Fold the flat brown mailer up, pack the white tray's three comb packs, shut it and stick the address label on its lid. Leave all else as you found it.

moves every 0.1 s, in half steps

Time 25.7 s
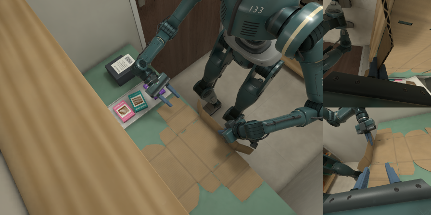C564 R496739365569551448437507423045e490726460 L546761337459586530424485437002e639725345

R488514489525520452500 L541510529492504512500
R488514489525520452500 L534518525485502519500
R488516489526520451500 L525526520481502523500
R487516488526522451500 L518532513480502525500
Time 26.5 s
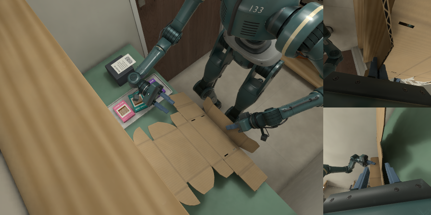C564 R491745361577519439447573457045e495727453 L555768344434574511433448448002e661721368

Le503500511
hold
R500502500 L497502497500500500500
hold
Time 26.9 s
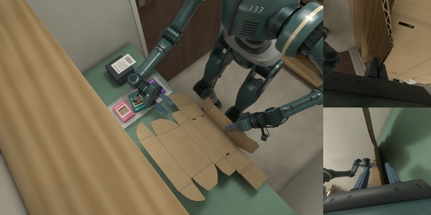C564 R490746360576516437452579462045e495727453 L555769344430571508436442449002e662721369

L499502499
R504500496
R524502476499500501500
R546506453496500504477
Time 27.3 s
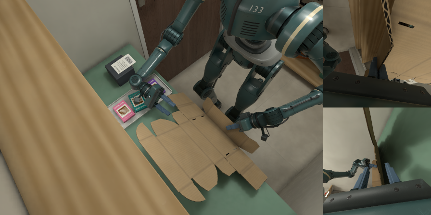C564 R494746357576516437451578461045e496727452 L555769344430571508436442449002e662721369

R550506443
R543502447
R539500452
R536500455
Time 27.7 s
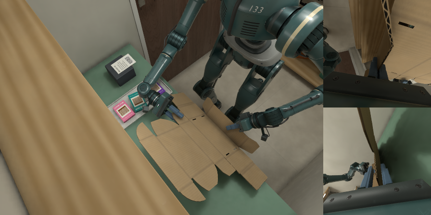C564 R503746346576516437450577460022e500727444 L555769344430571508436442449002e662721369

R533500455
R532500459500500500478
R520500472
hold
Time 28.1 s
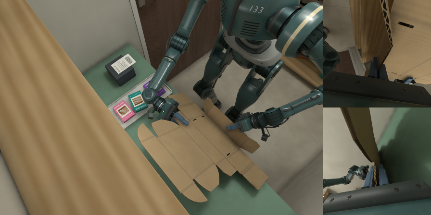C564 R508746339576516437450577460006e503725438 L556769343430571508436443449002e662721369

hold
hold
hold
L496502499497502500540
L496502499497502500540
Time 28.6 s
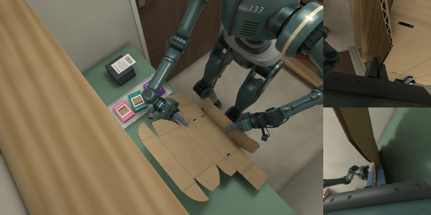C564 R508746339576516437450577460003e503725438 L556769344430571508436443449002e662721369

L496502499500500500540
L497500500500500500533
hold
hold
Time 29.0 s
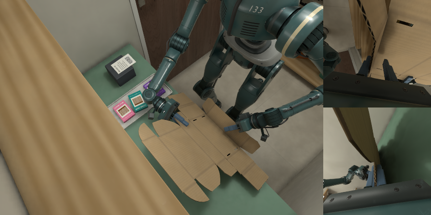C564 R509746339576516437450577460003e503725438 L555770343430571508436442449039e662721369

hold
hold
R500500500497500503500 L500500500499500501500
R503498503489500515500 L504500501495500506500
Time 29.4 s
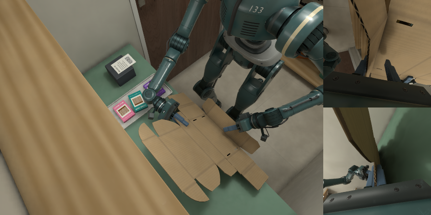C564 R508746339576516437450577460003e503725438 L555769343430571508436442450045e662721369

R504496504479500529500 L507500504491500510500
R504498504470502538500 L507496504496500507500
R503500503468500541500 L501490501503500497500
R497506500469500540500 L493484496513500482500
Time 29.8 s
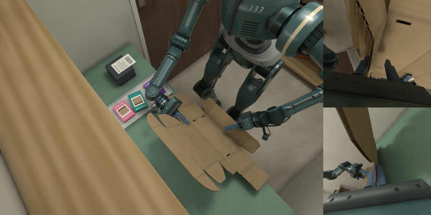C564 R510746340571522433434554447003e505729443 L556768344427568506438438451045e664719371

R494516497472500537500e501510517 L487480491524500471500
R488528492473502535500e500506508 L482478487530500465500
R484542488472502537500 L481478485530500462500
R484552488472500537500 L481478485530500462500e424514423
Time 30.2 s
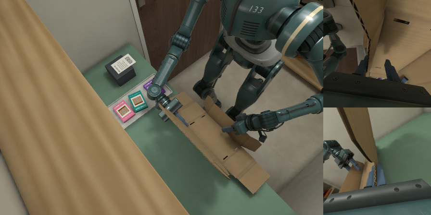C564 R508751338565524428424524439003e505730444 L552764342446581520427466441045e653723355

R488554492473500535500 L482480487527500465500
R493536496484500523500 L487486491516500479500
hold
R500500500500500506500 L501500501501502499500
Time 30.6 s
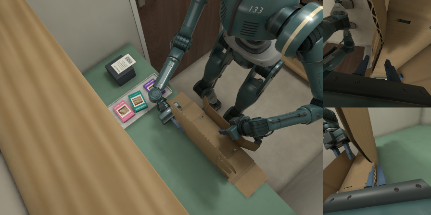C564 R506758337562524425422505437003e507730443 L550761340459586531423485438045e643724346

hold
L500500500500500500500
L504500496499500501509
L526500475500500500500
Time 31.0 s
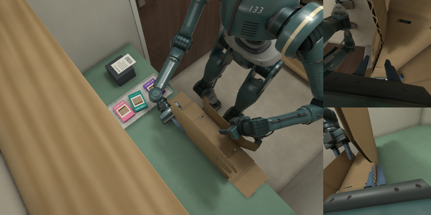C564 R506758337562525425422504437003e507730444 L550761339460586531422486439049e643724346

R500502500500500503500 L547500451501500499514
R501502499499500501500 L557500441
L558500442500498500508
R501500499499500501500 L558500442e530478500
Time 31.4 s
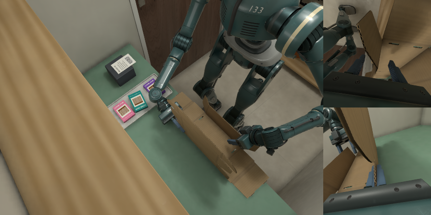C564 R506758337562524425422504437003e507730443 L560761330460586532422487438067e651717345

L558500442501500499509
L556500442
L547500443501500499494
L509500449
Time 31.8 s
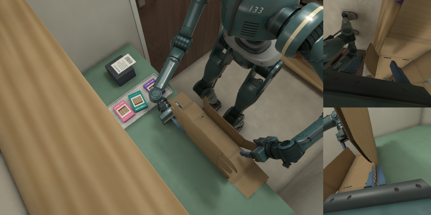C564 R506758337562524425422504437003e507730443 L573761317460586532423488438078e655713343

L468500452500500500493
L444500454499500499500
L440500462499498499504
L440500477496498496500
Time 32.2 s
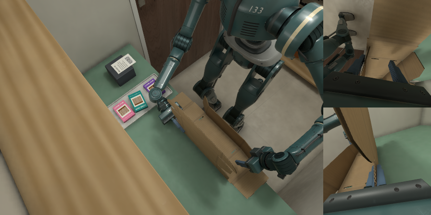C564 R506758337561524425422504437003e507731444 L566761307461586532422488438068e644715336

L439502496490498493500
L445502515484496488500
L455500529479496484506
L463500540478496483500
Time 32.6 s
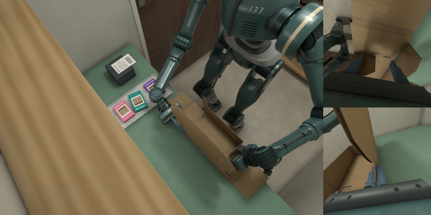C564 R506758337562524425422504437003e507730444 L554761307467591524423488438075e636717333

L473500538479496484507
L494500497496492499500
L515500451515492514511e509498502
L529502424524492522500e508494500
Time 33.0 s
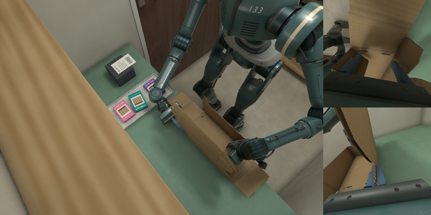C564 R507758337562524425422504437003e507730443 L551761308470594517425488435092e634717332

L533500419527496524516e500492494
L533500422525504523500
L528500428522514520507
L507500466519530515500
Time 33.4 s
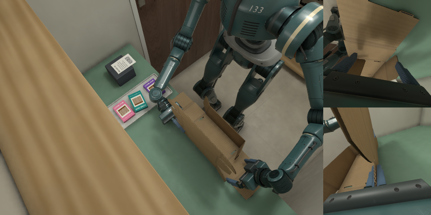C564 R507758337561524425422504438003e507730444 L558761291456582536425488435110e630715329

L490500505513544509500
L493500531503538503500
L505500542493520496496
L513502545483500489500
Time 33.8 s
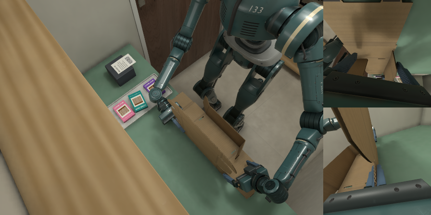C564 R507758337562524425422504437003e507730443 L557761296464580549412488455107e625714327

L513502542475484488489
L497502538475472488500
L482502538475466488484
L470500538474474487500
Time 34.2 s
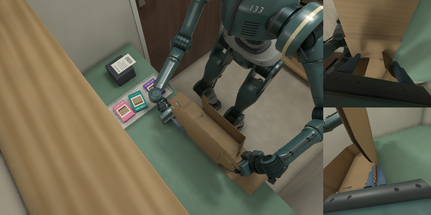C564 R507758337563524426423504436003e507730443 L557761303465589529418486444092e637715333

R500500497 L465500541474486484487
L462502544475492480500
L464502543478496477507
L470500535484498479500
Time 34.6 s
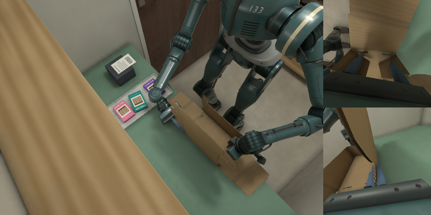C564 R506758338562524426423504437003e507730443 L550761312478597505423485438078e633718333

L477498528489498485518
L484500521495498487500
L489500515500500492520
L495500512501502496500
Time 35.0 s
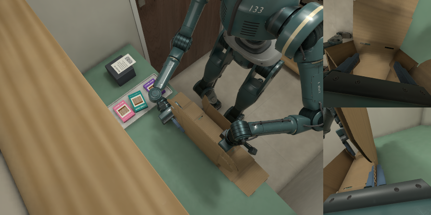C564 R506758337562524425423504437003e507730443 L546761317486599499423489437100e626719332

L496500510501500496500
hold
hold
hold
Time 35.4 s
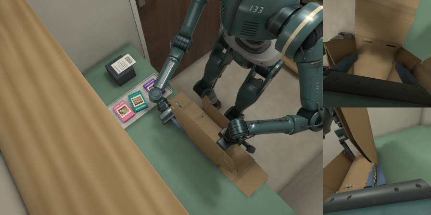C564 R506758337562524425422504437003e507730443 L546761318489599499423491437110e625720332

L501498499500500500490
L509476490499492504490
L516454482498480509490
R500502500499500501500 L519444482498462511490e524498503
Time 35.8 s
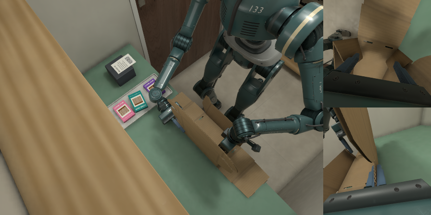C564 R507758337562524425422504437003e507730443 L548754316485599497430487430094e627718331

L514448488502446513461e518508513
R500504500497500503500 L512462492505440515500e518512519
L514474494505436518500e521516527
R500504500 L515486495507426522500e523528540
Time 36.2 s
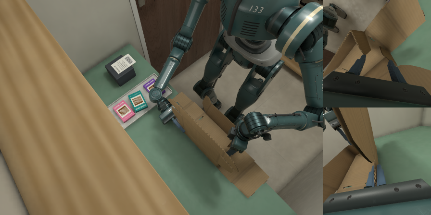C564 R507759337562524425422502437003e507730443 L551746314475596490471483406060e632721336

L515496492508416527500e524536554
L518502492508410529500e523542570
R500506500 L518508492508412532500
L514514491507426528500
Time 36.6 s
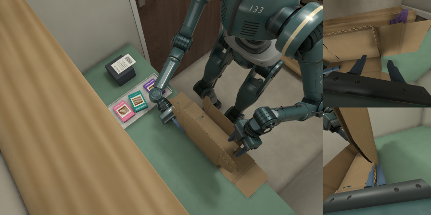C564 R507759337562524425422502437003e507730443 L555747313464590476537491408060e636729350

L508520491504444522500
L500528489498466520500
L492540488495482520500
L490552488492488520500
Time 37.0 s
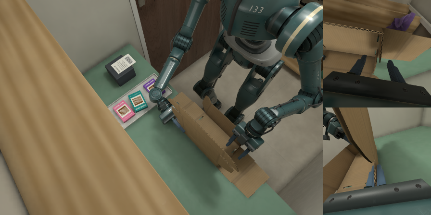C564 R507759337562524425422502437003e507730443 L555754310458584466559497419060e638734363

L485558486490492520500
L481548485491494516500
L478536485493496513500
L472524486
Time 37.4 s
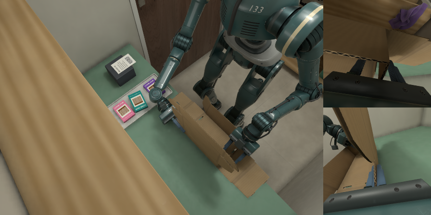C564 R507758337562524425422502437003e507730443 L550762307450576459563499422060e639736371

L473526488501500501460
R500506500 L481526494501500501460
L493522502500498500460
L499518504499498501460
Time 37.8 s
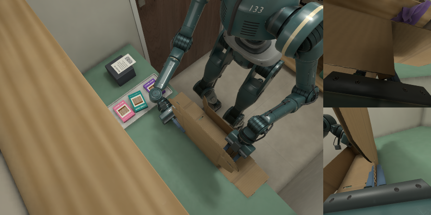C564 R507759337562524425422502437003e507730443 L547763305451577460563499422038e634737368

L502518504499500501460
L502518504499500501467
hold
L502516504
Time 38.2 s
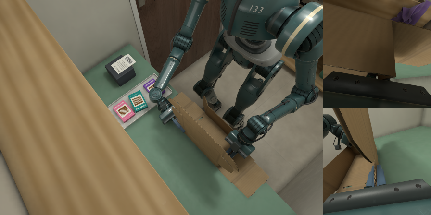C564 R507759337562524425422502437003e507730443 L547763305451578460563499422003e634737368

L502516504499500504500
hold
L503516506
L507516510
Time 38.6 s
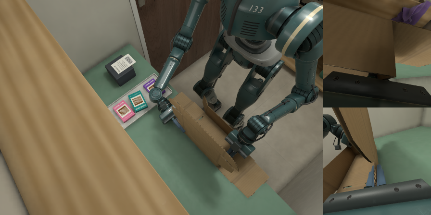C564 R507758337562524425422502437003e507730443 L547763305451577460563500422003e634737369

L513516515
hold
hold
hold
R499502499500500500500
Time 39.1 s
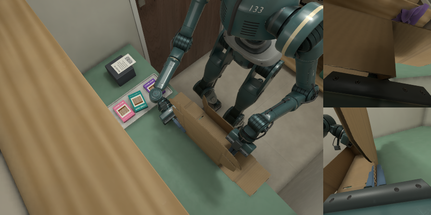C564 R507758337562524426423502436003e507730443 L548763306452577459565499424003e635737370

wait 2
R499502499
R499502499500500500500
hold
R500502497
hold
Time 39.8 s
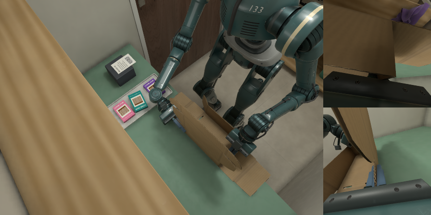C564 R508758337563524426424501435003e507730443 L548763306451577458565499424003e635737371

R500502497500500500523
hold
hold
hold
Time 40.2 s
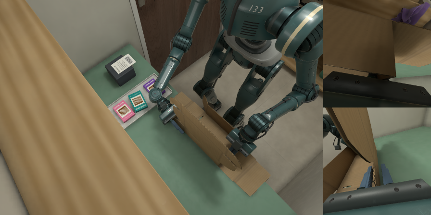C564 R507758337563524426424501435026e507730443 L548763306451577458564499423003e636737371

L503518506
hold
R496504504503502503508
R479510529514504521500
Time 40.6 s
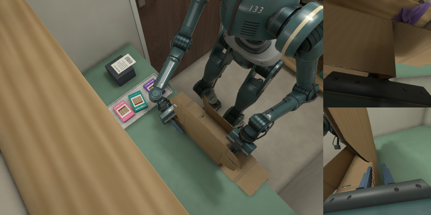C564 R507759339562528426423500436032e507730444 L548763306450576459563500423003e636737371

R463516553523502540518
R467514562527500547500
R487510559532500545522
R521504551536502538500
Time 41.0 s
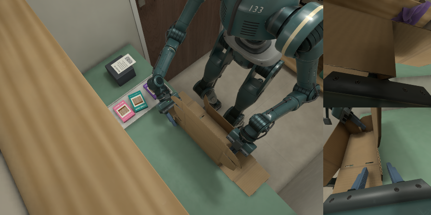C564 R502761352546561436425489435058e500731457 L548763307450576459563500422002e636737371

R549502542537504534516
R560502523538506532500
R558500502541506532500
R556500483540506531500
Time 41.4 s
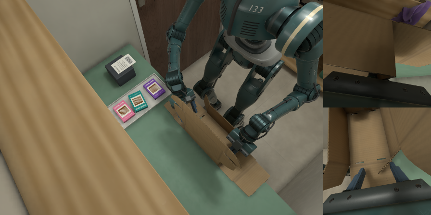C564 R514761356525586456425489435070e499730455 L548763307449576459563500422002e637737371

R551500471535506530506
R544500458531504526500
R531498460523500519508
R509498502504492501500
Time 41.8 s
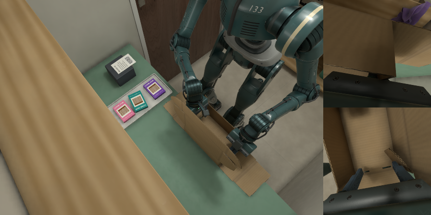C564 R521761349509596473425488435084e504725437 L548763307450576459564500423002e636737371

R482500549484486485511e471522576
R465502577475484477500e460530618
R467502581475486474511
R485502578479492478500
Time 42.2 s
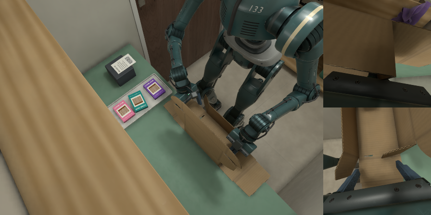C564 R515761366527587459430489429104e498730458 L548763307450576459563500422002e636737371

R503500579482500484507
R524500571487510488500
R535502554490520491500
R535504513491534492500
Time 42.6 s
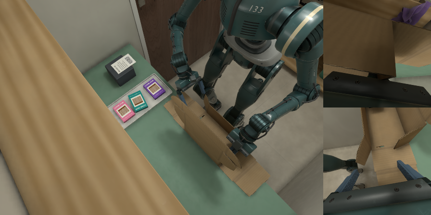C564 R521761379529580447422488438110e502734480 L548763307450576459563500422002e636737371

R523502475493542493500
R498500455500530497500
R474502452506514503500e495500449
R460502449509504505500
